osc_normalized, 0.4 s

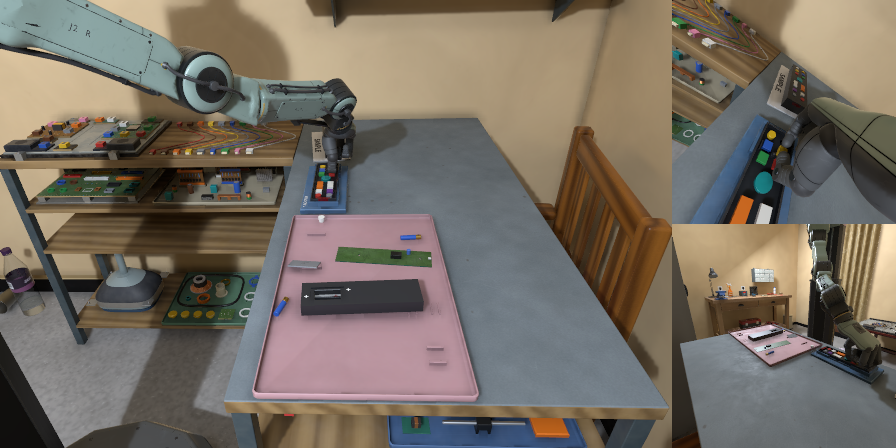R 661 468 827, -5 1 -100, 33 94 0, 1, tips 22 41 129, 24 70 131, 9 52 82, -14 50 74. Camera 433 -659 1359, 17 84 -52, 98 -22 -3

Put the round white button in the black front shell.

[0.000, 0.000, 0.000, 0.000, 0.000, 0.000, 0.89, 0.001, -0.018, 0.001, 0.000, 0.028, 0.000, 0.000, 0.000, 0.026, 0.000, -0.003, 0.019]
